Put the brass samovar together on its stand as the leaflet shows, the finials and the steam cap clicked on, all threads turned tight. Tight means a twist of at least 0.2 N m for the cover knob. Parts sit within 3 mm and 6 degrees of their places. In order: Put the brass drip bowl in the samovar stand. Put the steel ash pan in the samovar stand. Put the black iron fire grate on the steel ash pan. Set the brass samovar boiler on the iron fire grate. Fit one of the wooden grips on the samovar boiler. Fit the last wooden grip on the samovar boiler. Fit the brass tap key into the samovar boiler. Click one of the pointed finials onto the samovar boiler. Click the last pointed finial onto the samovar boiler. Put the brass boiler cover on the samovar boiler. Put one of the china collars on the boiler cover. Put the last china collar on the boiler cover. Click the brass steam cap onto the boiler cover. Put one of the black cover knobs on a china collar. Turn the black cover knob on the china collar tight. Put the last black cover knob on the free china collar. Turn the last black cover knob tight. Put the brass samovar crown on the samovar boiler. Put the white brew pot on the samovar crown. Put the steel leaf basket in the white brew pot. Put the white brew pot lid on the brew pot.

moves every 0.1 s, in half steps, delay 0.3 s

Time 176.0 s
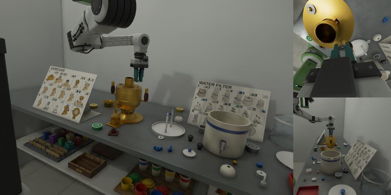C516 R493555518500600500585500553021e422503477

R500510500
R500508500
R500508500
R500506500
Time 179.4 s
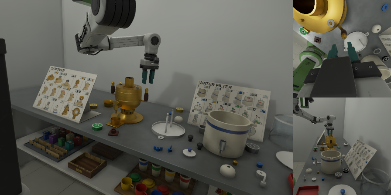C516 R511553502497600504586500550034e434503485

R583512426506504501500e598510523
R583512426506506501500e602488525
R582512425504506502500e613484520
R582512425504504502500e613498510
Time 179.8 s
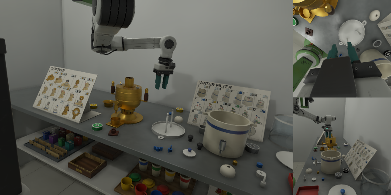C516 R527555488495600507588501548034e447502490

R583514426504504502500e617512497
R583512426506504501500e617514488
R585512425506506501500e619512479
R583512426507506503500e619508472
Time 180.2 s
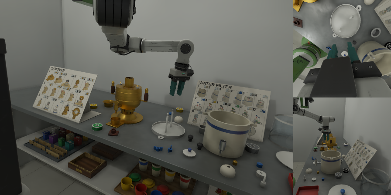C516 R544558472494599511589501545034e471501494

R582512425506504501500e615510463
R582512425506504501500e610506456
R583512426506504501500e609500450
R583512426506506501500
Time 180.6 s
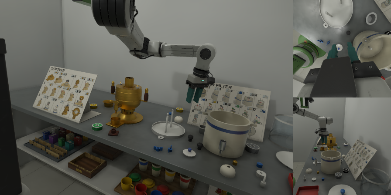C516 R565561455492598517591500541034e502504488

R583512426506506501500
R582512425504504502500
R583512426506504501500e589496422
R580520429506506501500e583490419
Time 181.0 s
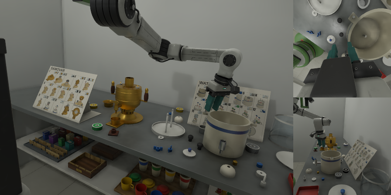C516 R582564439491597521592500538034e525504475

R576528434504506499500e573496416
R558548450504504499500e551512426
R537568470504504499500e531520442
R517590489506506501500
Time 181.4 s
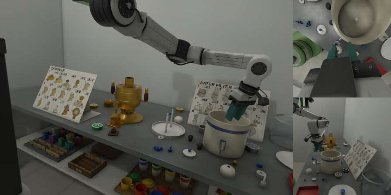C516 R598567425490596524593501536034e539504462

R503604498506506501500
R499610503506504501500
R499602503504504499500
R499582503504504499500
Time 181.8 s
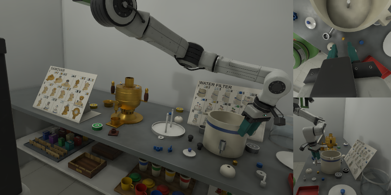C516 R607584417489595529595501532034e547510446

R499556503
R498528501
hold
hold
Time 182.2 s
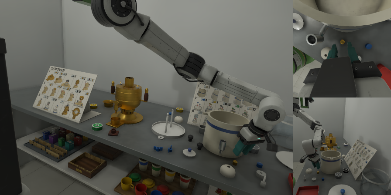C516 R607602417489594532595501530034e547517440

hold
R498512508
R496524515
R496530512
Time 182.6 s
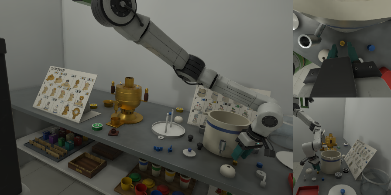C516 R606606418490594533595500530034e547519438

R498528504
R500524500
R500518500
R500508500
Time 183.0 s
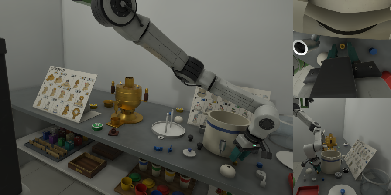C516 R606610420490594532595500530034e546521438

hold
R500500500
R500500500500500500466
hold
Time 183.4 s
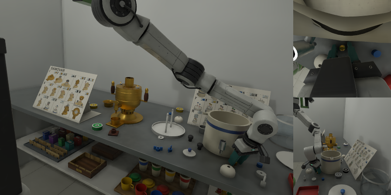C516 R606614420490594532595500530034e546522436

hold
hold
hold
hold
hold
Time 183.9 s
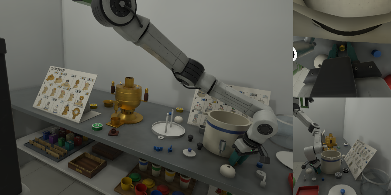C516 R606614420490594532595500530022e546523436

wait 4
Re496508501
Re492514498
R499496498
R499480498e492504510
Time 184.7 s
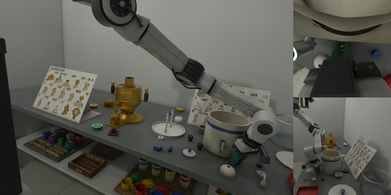C516 R606614420490594533595500530017e545523436

R500460500
R498432501
R501408502e505462540
R500394500e508452540
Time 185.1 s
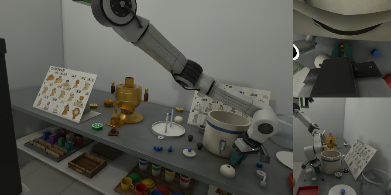C516 R606612420490594532595500530017e544524436

R500390500e509450538
R499390498e509452530
R497392502501500502500e508454529
R487406509501504502500e498462533
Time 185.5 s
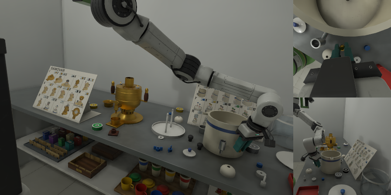C516 R606595420490594532596500530017e544518445

R472426519500506500500e488460547
R447448536500512500500e469462567
R427466552501516502500e443484580
R414480561499518503500
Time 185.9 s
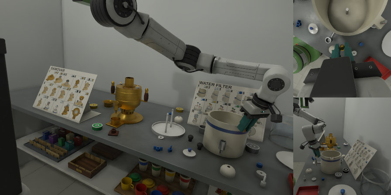C516 R605573421491594533596500528017e545509452

R412486563499518503500
R409488562499520503500e413496574
R409488562501520502500e409486572
R410486564500520500500e403484567
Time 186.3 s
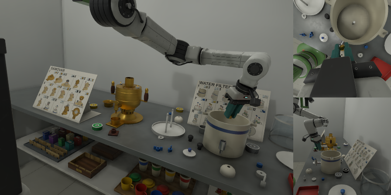C516 R591564431495594534598499518017e534505468

R410486564498518501500e396480561
R409488562499518503500e390478556
R409488562501520502500e385474547
R410486564500520500500e376472539
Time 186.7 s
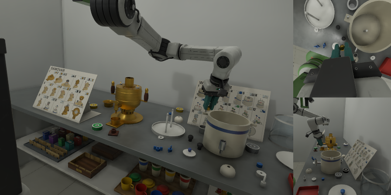C516 R572561444500594535600499503017e514503483

R410486564500518500500e370464533
R409486562498518501500e368460520
R411486561498520501500e361454510
R412486563500520500500
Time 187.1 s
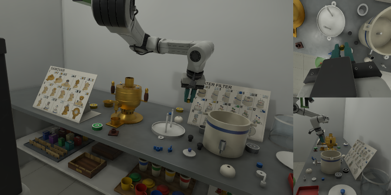C516 R552558457504594534599499489017e489497493

R412486563500520500500
R411486561501518502500e345482465
R409486562501518502500e343506445
R412486563500518500500e349514429
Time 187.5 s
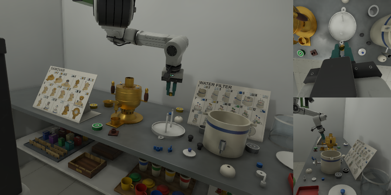C516 R533556471509594533597500474017e459488496

R412486563500520500500e360516416
R412484563500520500500e376520408
R409486562500520500500e394516405
R409486562501520502500
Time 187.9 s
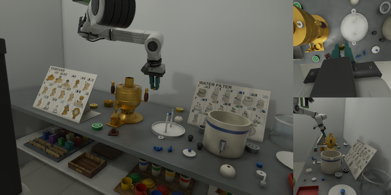C516 R514553484513594531592500461017e427487485

R411488561501520502500
R412486563502520499500
R414488559502518499500
R427502550500516500500
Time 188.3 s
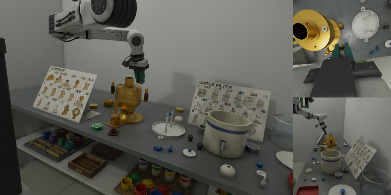C516 R495550497518594529585500448017e403488466

R444518538500514500500e482500471
R467532523500512500500
R487534509501510502500
R498524501
